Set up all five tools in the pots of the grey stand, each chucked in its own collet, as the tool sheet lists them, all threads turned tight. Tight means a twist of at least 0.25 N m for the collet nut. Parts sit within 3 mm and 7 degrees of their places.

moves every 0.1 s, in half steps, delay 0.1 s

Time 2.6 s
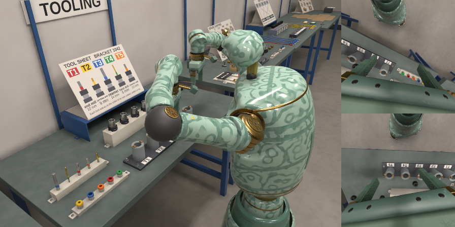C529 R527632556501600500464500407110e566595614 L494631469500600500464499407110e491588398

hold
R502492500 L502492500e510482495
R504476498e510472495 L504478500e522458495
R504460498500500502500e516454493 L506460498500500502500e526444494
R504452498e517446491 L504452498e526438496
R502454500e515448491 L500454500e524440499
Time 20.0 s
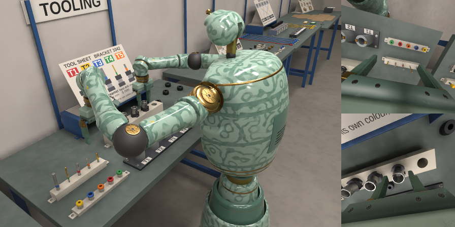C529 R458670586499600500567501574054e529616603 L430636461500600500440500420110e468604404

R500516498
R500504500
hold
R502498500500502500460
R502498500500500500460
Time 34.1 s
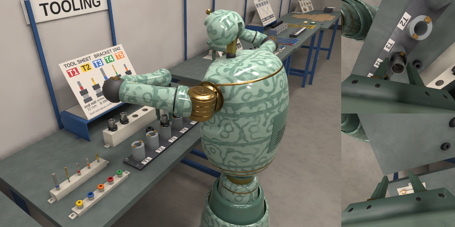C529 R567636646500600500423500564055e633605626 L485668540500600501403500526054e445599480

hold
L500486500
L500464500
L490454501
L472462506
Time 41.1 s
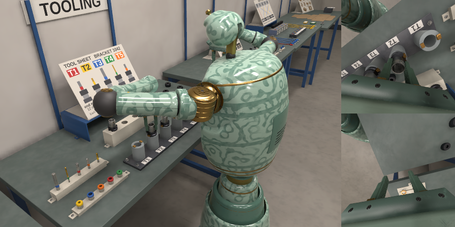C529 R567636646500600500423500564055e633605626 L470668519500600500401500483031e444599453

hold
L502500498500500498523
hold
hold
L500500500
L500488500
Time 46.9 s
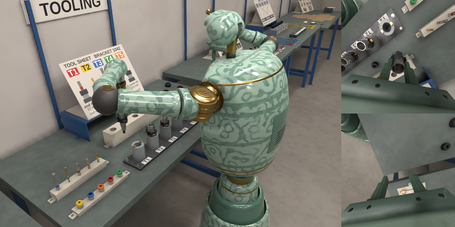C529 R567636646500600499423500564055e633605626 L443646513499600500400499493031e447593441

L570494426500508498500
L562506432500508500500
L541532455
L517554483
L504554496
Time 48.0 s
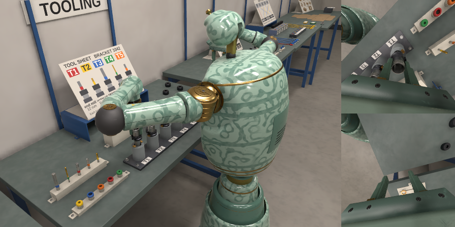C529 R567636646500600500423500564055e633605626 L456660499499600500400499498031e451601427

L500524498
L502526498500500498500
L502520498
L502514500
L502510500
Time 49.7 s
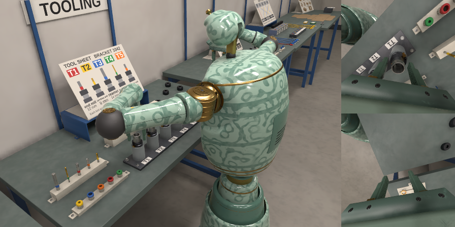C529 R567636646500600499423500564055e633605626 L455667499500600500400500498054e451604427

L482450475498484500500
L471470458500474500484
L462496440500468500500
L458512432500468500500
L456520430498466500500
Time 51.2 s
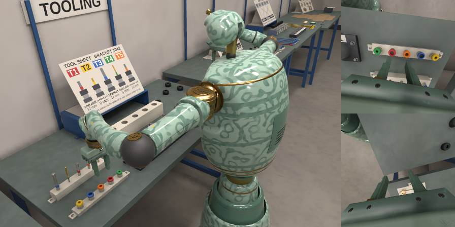C529 R567636646500600500423500564055e633605626 L425676451501600500437501423038e474610399

L489524483498494500500e500506502
Le500506502
hold
L500498500
hold
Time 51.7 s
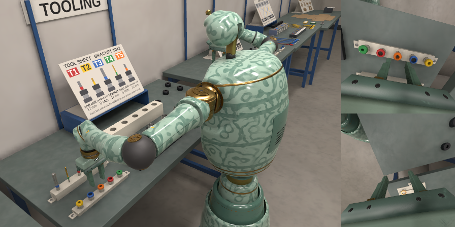C529 R567636646500600500423500564055e633605626 L423680447501600499440500420038e474611399

L504508500
L512520497502500502500
L514526497
L510528497
L504522498
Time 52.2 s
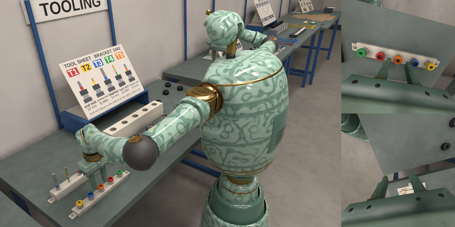C529 R567636646500600500423500564055e632605626 L425684447500600500440500420038e475611398

hold
L500500500
L500498500500500500462
hold
hold
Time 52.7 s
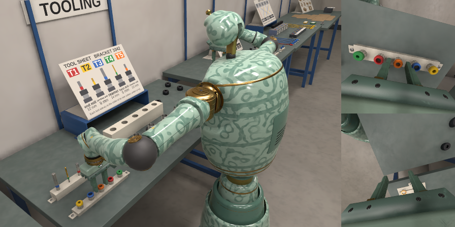C529 R567636646500600500423500564055e633605626 L425687447500600500440500420024e475611398

hold
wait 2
L500474500
L502446502
L511424513
L522412529
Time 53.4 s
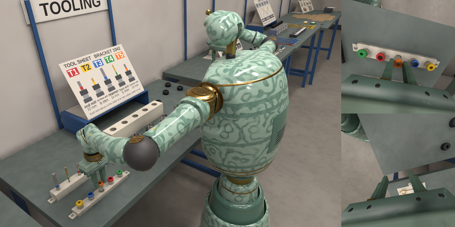C529 R567636646500600500423500564055e633605626 L425679447500600500440500420024e477610397

L535416548
L546430563
L555444577
L559456583
L561464585
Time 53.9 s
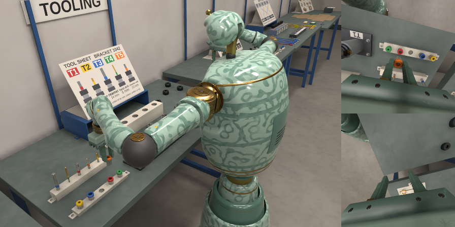C529 R567636646500600500423500564055e632605626 L436660464499600500440500420024e471608401

L561468587e447480547
Re502496498 L563472588e445470557
L563476588e444466565
L561478587502500498500
L563480588
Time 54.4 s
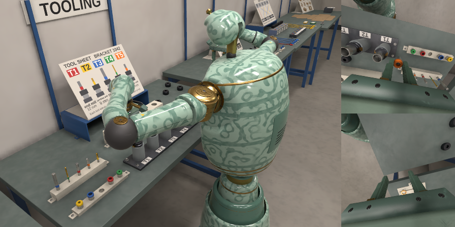C529 R567636646500600500423500563055e633605626 L451652486499600500440499420024e459602414

L563482588
L565484590
L565486590
L563486590502500498500
L563486590
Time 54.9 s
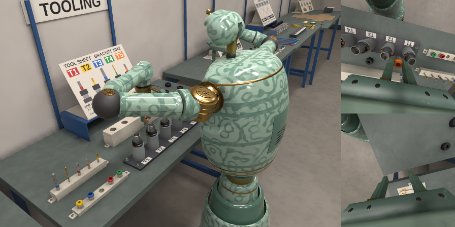C529 R567636646500600500423500564055e633605626 L470647513499600500440499420024e446590448

L563488588
L563490590502500498500
L564490592
L566492592
L563494590
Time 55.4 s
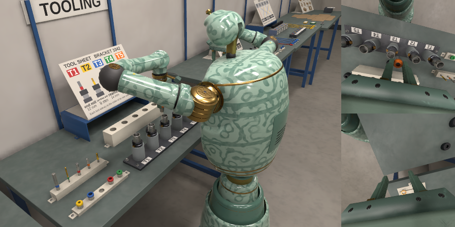C529 R567636646500600500423500564055e633605626 L485645536499600500441499420024e448583474

L563496590
L565496590
L563500590e552506595
L563506590e553516589
L561514591502500498500
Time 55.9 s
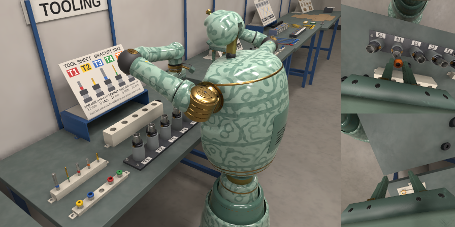C529 R567636646500600500423500564055e633605626 L504644563499600500440499420024e463582507

L559522585
L544532560
L526534533502500500500
L511522513
hold
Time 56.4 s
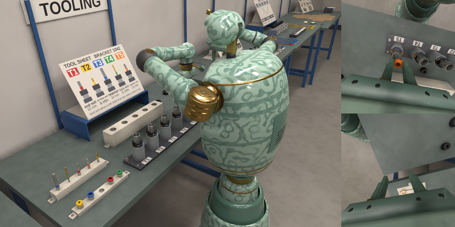C529 R567636646500600500423500564055e633605626 L515651579500600500441500420024e473587520

hold
hold
hold
L500514500
L500528502
L500534502500500498500
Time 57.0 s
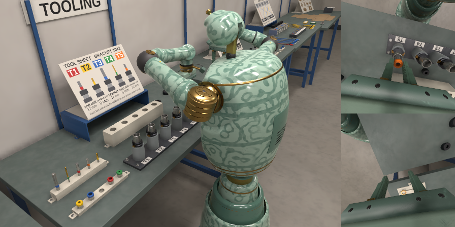C529 R567636646500600500423500564055e633605626 L515653580500600500441500420024e473588521

L500534500
L500526498
L502518498
hold
hold
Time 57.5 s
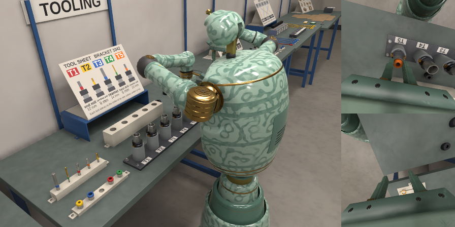C529 R567636646500600500423500564055e633605626 L515661580501600500441500420024e473593522

hold
L500506500500500500514
hold
hold
hold
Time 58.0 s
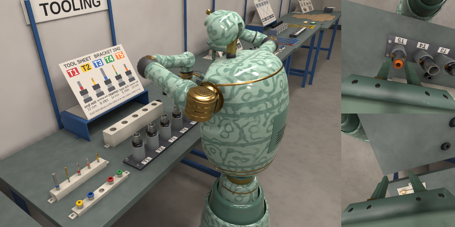C529 R567637646500600499423500564055e633605626 L515662580500600500441500420038e473594522

L496488492
L487472485
L468468470500502500490
L443480445
L426492428500502500500e434496428
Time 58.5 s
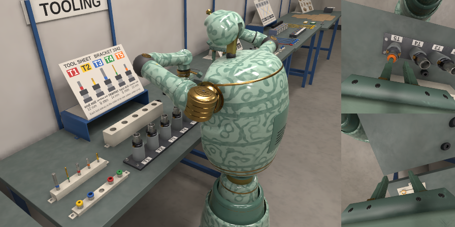C529 R567636646500600499423500564055e633605626 L510657575501600500440501420028e469591518

L421498425e435504422
L421502425498502500500e441504415
L423504424e449504413
L424504426498502502500e455508411
L424506426e461514408
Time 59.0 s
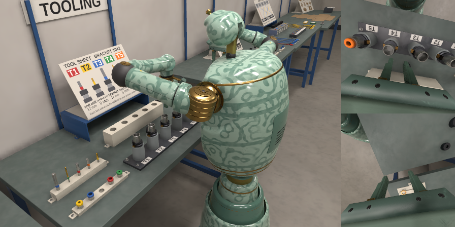C529 R567636646500600499423500564055e633605626 L488657555501600501439501421028e452591495

L421506425498502500500
L423506424498502500500
L424508426
L422508427498502502500
L422508427
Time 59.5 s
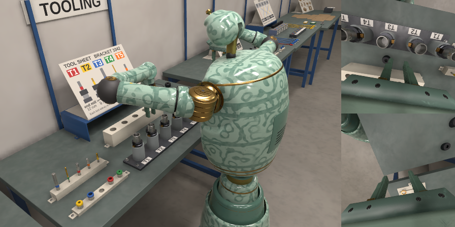C529 R567636646500600499423500564055e633605626 L465659532500600500437501422028e444596463

L422508427500502500500
L421508425500502500500
L424508426498502502500
L422508427498502502500
L422508427498502502500
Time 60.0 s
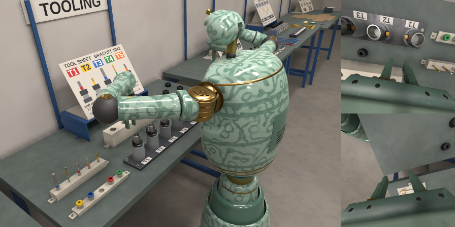C529 R567636646500600499423500564055e633605626 L446661514501600501435501424028e445600443

L422508427498502502500
L422510427
L422512427500502502500
L422512429
L424512428498502502500
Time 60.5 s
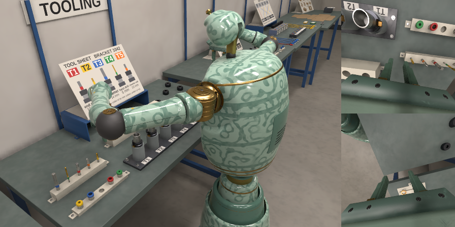C529 R567636646500600499423500564055e633605626 L424664493501600501434501425028e451605427

L424514428
L436518440
L453520457
L472516474
hold
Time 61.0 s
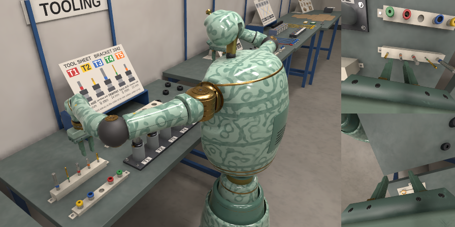C529 R567636646500600500423500564055e633605626 L407669477501600500433501426028e454607421

hold
L500500500500502500500
L500500500
hold
L500510500
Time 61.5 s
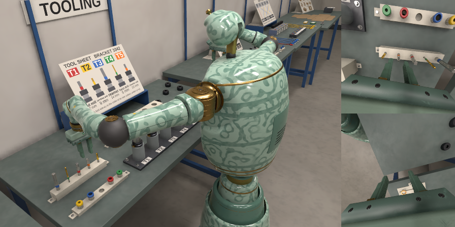C529 R567636646500600500423500564055e633605626 L407669476501600500433501426028e454608421

L496530500500500502500
L494542500
L498544500
L500532500
hold
